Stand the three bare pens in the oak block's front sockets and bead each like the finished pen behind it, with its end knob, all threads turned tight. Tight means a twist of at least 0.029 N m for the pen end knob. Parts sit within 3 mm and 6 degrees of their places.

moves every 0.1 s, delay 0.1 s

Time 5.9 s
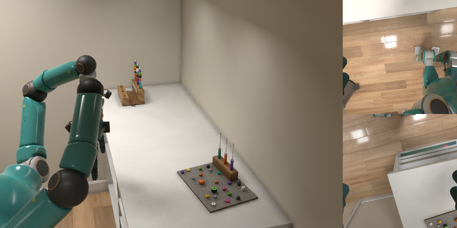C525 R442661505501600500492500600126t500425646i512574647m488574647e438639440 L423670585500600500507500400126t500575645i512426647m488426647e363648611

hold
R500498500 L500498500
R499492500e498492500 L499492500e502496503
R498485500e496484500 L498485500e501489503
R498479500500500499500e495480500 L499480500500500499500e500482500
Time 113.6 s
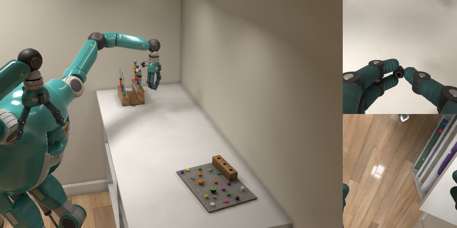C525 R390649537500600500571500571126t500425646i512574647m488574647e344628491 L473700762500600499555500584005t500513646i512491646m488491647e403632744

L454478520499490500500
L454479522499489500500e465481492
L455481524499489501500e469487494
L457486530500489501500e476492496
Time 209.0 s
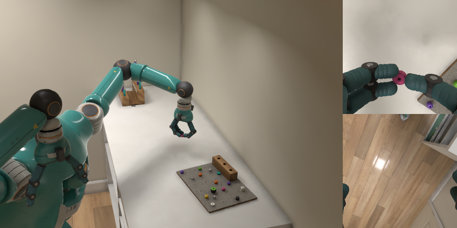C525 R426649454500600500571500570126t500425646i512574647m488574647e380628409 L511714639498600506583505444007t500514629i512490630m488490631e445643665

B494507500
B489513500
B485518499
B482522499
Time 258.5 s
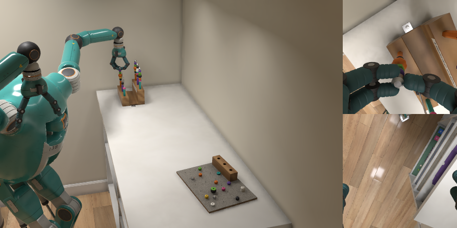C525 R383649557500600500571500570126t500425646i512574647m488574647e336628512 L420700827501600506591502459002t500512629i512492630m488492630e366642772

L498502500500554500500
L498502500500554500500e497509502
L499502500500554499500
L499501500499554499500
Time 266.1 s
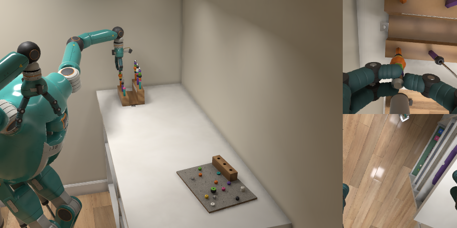C525 R383649557500600500571500570126t500425646i512574647m488574647e336628512 L420700826500600500517500401001t500511629i512494630m488492630e367645773

L499500500500534500500
L499500500500512500500
hold
hold
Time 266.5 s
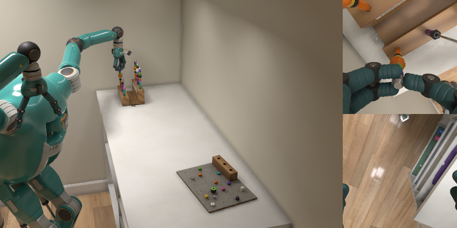C525 R383649557500600500571500570126t500425646i512574647m488574647e336628512 L419700826500600500465500406001t500511629i512494630m488492630e367647773

L500500500500500500500
Lt500498498i500501499m500501499
Lt500502500i500495500m500496500
Lt500505500i500491500m500493500
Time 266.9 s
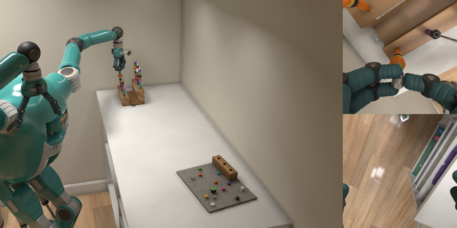C525 R383649557500600500571500570126t500425646i512574647m488574647e336628512 L419700826500600500465500406001t500512629i512494630m488492630e367647773

Li500491500m500493500
Li500492500m500494500
Li500495501m500496500
Lm500498500
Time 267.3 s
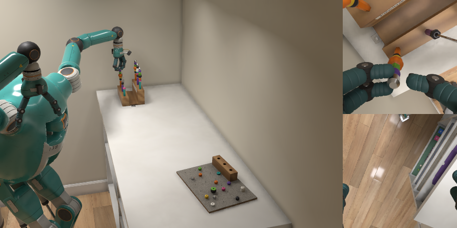C525 R383649557500600500571500570126t500425646i512574647m488574647e336628512 L419700826500600500465500406014t500516629i512485630m488485630e367647773

L501500500500496500500t500504500i500497500m500497500
L501500500500476500500i500498500
L502500500500454500500e501498500
L502500500500444500500
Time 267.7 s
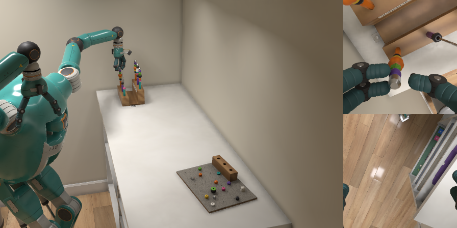C525 R383649557500600500571500570126t500425646i512574647m488574647e336628512 L419700826500600500480500402020t500519629i512481630m488481631e367646773

L502500500500442500500
L502500501500441501500e504496499
L502500501500441500500
L502500502500442500500
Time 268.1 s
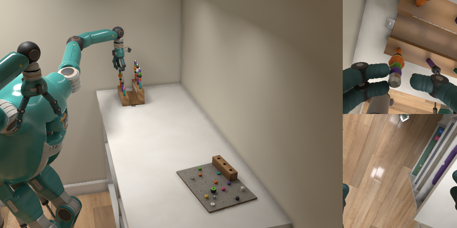C525 R383649557500600500571500570126t500425646i512574647m488574647e336627512 L420700827500600500561500421022t500520629i512481631m488481631e368644773

L501500502500442500500e504496499
L501500502500442500500
L500500502500442500500
L500499502500442500500e503496499
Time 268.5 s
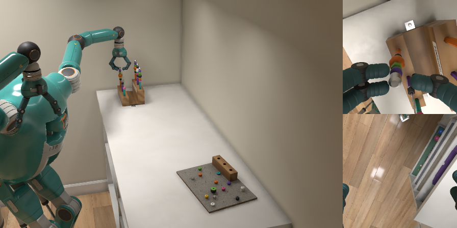C525 R383649557500600500571500570126t500425646i512574647m488574647e336628512 L420700827500600500600500497022t500520629i512481631m488481631e370642772

L499499502500441500500
L499500501499442500500
L498500501499442500500
L499500501500441500500e502495498
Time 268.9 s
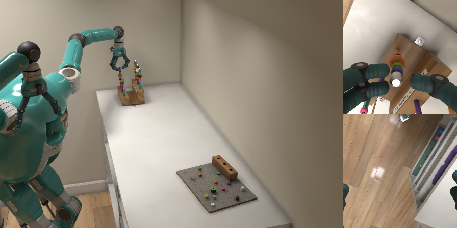C525 R383649557500600500571500570126t500425646i512574647m488574647e336628512 L420700828500600500566500575022t500520629i512481631m488481631e371640772

L499500501500442500500
L499500500500442500500
L498500499500442500500e501493498
L498500499500442500500
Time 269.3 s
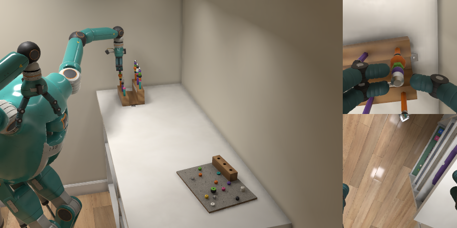C525 R383649557500600500571500570126t500425646i512574647m488574647e336628512 L419700829500600500484500599022t500520629i512481631m488481631e372637770

L498499499499442500500t500499500
L499500499499442500500t500497499i500502499m500502499e503493497
L500500498500445500500t500496500i500503500m500503500
L500500499500466500500t500496501i500505500m500505500
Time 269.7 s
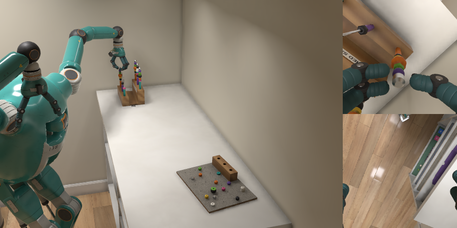C525 R383649557500600500571500570126t500425646i512574647m488574647e336628512 L418700828500600500414500551021t500519629i512481630m488481630e373633769

L500500500500488500500t500497501
L500500500t500497500i500505500m500505500
Lt500497500i500505500m500505500
Lt500497500i500505500m500505500
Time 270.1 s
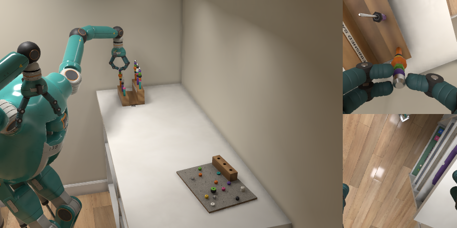C525 R383649557500600500571500570126t500425646i512574647m488574647e336627512 L418700828500600500403500522012t500515629i512486630m488486630e374632768

Lt500497500i500505500m500505500
Lt500499500i500505500m500505500
Lt500502500i500505500m500499500
Lt500500499i500500499m500501499
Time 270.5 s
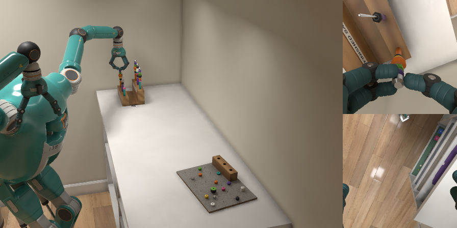C525 R383649557500600500571500570126t500425646i512574647m488574647e336627512 L418700828500600500403500523005t500513630i512491631m488490631e374632768

Lt500497498i500500499m500502498
Lt500494497i500501498m500504498
L500500500500504500500t500496498i500501499
L500500501500525500500i500502499
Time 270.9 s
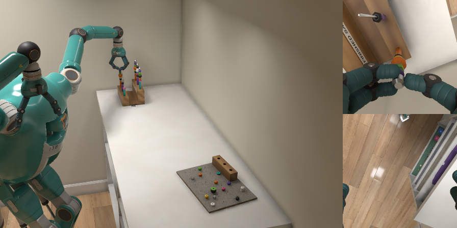C525 R383649557500600500571500570126t500425646i512574647m488574647e336627512 L418700828500600500403500523004t500512629i512492630m488491630e374632768

L500500502500546500500t500497499e496509504
L501500501500556500500
L501500501500558500500t500496498i500503499m500504498
L501500501500558500500
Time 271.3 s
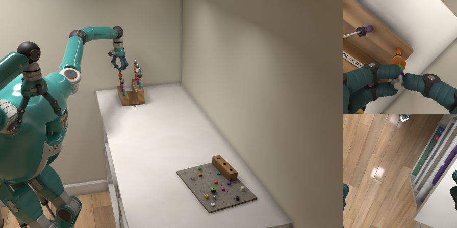C525 R383649557500600500571500570126t500425646i512574647m488574647e336628512 L419700828500600500431500572003t500512629i512493630m488491630e373635770

L502500501500559500500e497510503
L502500500501559500500t500495498i500503499m500505498
L502500500501558500500
L501500499500558500500
